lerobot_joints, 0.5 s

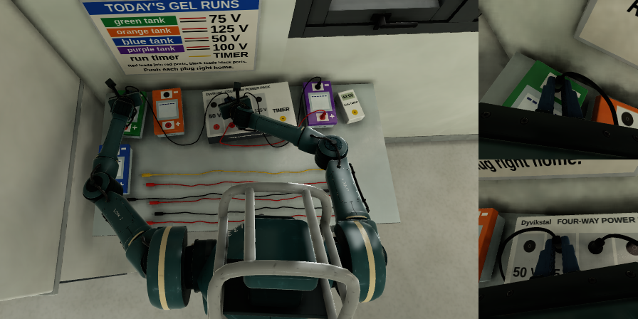R joints 72 2 -94 62 -144 49 62, 641 72 120, 68 22 -70, 31 -95 0, 12. L joints 61 45 -71 51 -130 34 35, 692 468 99, 69 19 -70, 26 -97 0, 12. Torso joints 455. Base. Camera 60 59 1193, 30 -1 -95, -3 -100 0
{"right_j1.pos": 72.1, "right_j2.pos": 2.4, "right_j3.pos": -93.7, "right_j4.pos": 62.1, "right_j5.pos": -144.3, "right_j6.pos": 49.5, "right_j7.pos": 62.4, "right_grip.pos": 11, "left_j1.pos": 61.2, "left_j2.pos": 44.6, "left_j3.pos": -71.1, "left_j4.pos": 50.7, "left_j5.pos": -129.6, "left_j6.pos": 34.3, "left_j7.pos": 35.2, "left_grip.pos": 11, "t1.pos": 454.9, "forward.pos": 0.0, "left.pos": 0.0, "turn_left.pos": 0.0}

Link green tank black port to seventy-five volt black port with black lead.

{"right_j1.pos": 71.4, "right_j2.pos": 2.1, "right_j3.pos": -93.9, "right_j4.pos": 61.2, "right_j5.pos": -145.0, "right_j6.pos": 48.7, "right_j7.pos": 62.7, "right_grip.pos": 0, "left_j1.pos": 60.8, "left_j2.pos": 43.4, "left_j3.pos": -71.1, "left_j4.pos": 48.4, "left_j5.pos": -129.0, "left_j6.pos": 33.1, "left_j7.pos": 34.1, "left_grip.pos": 0, "t1.pos": 454.7, "forward.pos": -0.1, "left.pos": 0.0, "turn_left.pos": 0.0}
